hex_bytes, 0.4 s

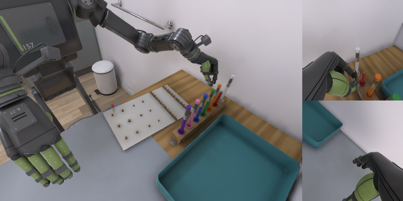R -195 325 151, 0 100 0, 70 0 -71, 96, tips 15 -12 123, 21 106 124, 4 106 125, -13 107 122, -28 104 102. L 267 403 499, 29 82 -49, -85 -1 -52, 0, tips 15 -37 124, 16 -57 126, 7 -44 66, -10 -42 59, -22 -41 53. Base. Camera 570, 2 73 69, 100 -2 0

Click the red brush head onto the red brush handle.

80080080080080080000080080080080080080080080080080080080080080080096C6B59269027FC695FFF8107C17E981383B7EC8017F27E88017F47F17FC7F47F0800800800
